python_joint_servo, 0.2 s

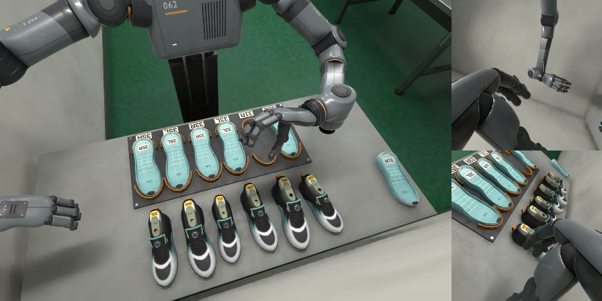R joints 34 80 -33 62 -67 91 82, 514 -464 234, -1 -14 -99, 9 99 -14, 73, tips 17 2 123, 28 91 125, 6 91 125, -17 91 121. L joints 19 52 -27 104 -43 48 64, 514 54 322, 47 -70 -53, 35 70 -62, 76, tips 17 0 124, 28 -92 125, 6 -93 125, -17 -93 121. Torso joints 738. Base. Camera 755 -109 796, -47 15 -87, 29 96 1
right.servo_j([0.587, 1.388, -0.569, 1.090, -1.163, 1.582, 1.430])
right.gripper.move(0.073)
right.move_thumb(0.017, 0.002, 0.123)
right.move_index(0.028, 0.091, 0.125)
right.move_middle(0.006, 0.091, 0.125)
right.move_ring(-0.017, 0.091, 0.121)
left.servo_j([0.340, 0.910, -0.463, 1.819, -0.751, 0.832, 1.124])
left.gripper.move(0.076)
left.move_thumb(0.017, 0.000, 0.124)
left.move_index(0.028, -0.092, 0.125)
left.move_middle(0.006, -0.093, 0.125)
left.move_ring(-0.017, -0.093, 0.121)
torso.move(0.738)
base.move(0.000, 0.000, 0.000)

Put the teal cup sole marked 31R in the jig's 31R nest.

right.servo_j([0.588, 1.389, -0.569, 1.090, -1.163, 1.583, 1.431])
right.move_index(0.028, 0.092, 0.125)
right.move_middle(0.006, 0.090, 0.125)
left.servo_j([0.285, 1.010, -0.321, 1.823, -0.902, 1.009, 1.418])
left.move_index(0.028, -0.093, 0.125)
torso.move(0.737)
